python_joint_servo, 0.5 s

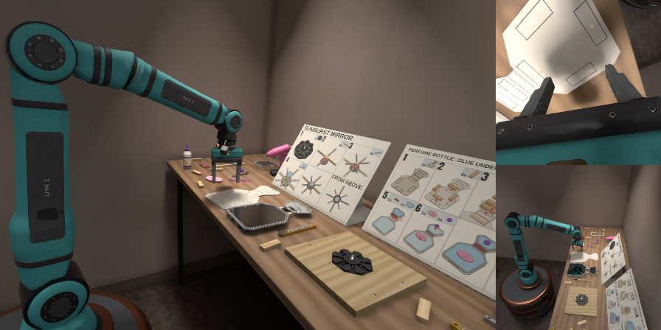R joints -5 -1 113 0 68 -58, 625 49 66, 0 -1 -100, -90 44 0, 79. Base. Camera 68 -783 408, 60 76 -27, 79 -61 6
arm.servo_j([-0.088, -0.012, 1.965, -0.006, 1.186, -1.019])
arm.gripper.move(0.079)
base.move(0.000, 0.000, 0.000)

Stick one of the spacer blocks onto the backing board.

arm.servo_j([-0.104, 0.037, 1.992, 0.002, 1.110, -1.435])
